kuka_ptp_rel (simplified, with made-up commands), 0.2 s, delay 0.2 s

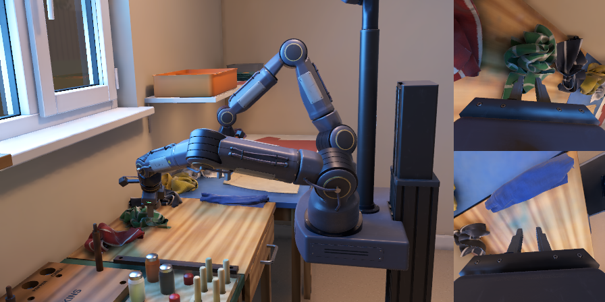R joints -30 31 -24 106 -12 44 -52, 457 -155 893, 8 0 -100, -93 35 -8, 28. L joints 10 71 40 60 -45 46 -137, 673 18 814, 25 -44 -86, 20 -85 49, 24. Torso joints 467. Base. Camera 41 1355 1353, 25 -94 -23, -97 -25 -4

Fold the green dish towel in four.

L: PTP_REL {A1 -3.51, A2 0.67, A3 -2.07, A4 -2.91, A5 -1.71, A6 3.98, A7 -0.77}
L: GRIP(28.4)
